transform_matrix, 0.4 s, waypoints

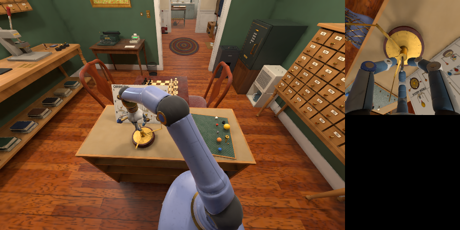R 454 391 146, -2 -4 -100, 98 19 -3, 29, tips 0 -23 146, 18 11 145, -21 12 146. Base. Camera 20 156 739, 68 4 -74, 6 -100 0
matrix: -0.195 0.981 -0.022 0.454 0.980 0.194 -0.042 0.391 -0.037 -0.029 -0.999 0.146; gripper: 0.029; thumb: 0.000 -0.023 0.146; index: 0.018 0.011 0.145; middle: -0.021 0.012 0.146
base: 0.000 0.000 0.000

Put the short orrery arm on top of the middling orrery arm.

matrix: -0.117 0.983 0.141 0.462 0.991 0.125 -0.053 0.348 -0.070 0.134 -0.989 0.195; gripper: 0.036; thumb: 0.000 -0.026 0.146; index: 0.022 0.013 0.146; middle: -0.024 0.013 0.146
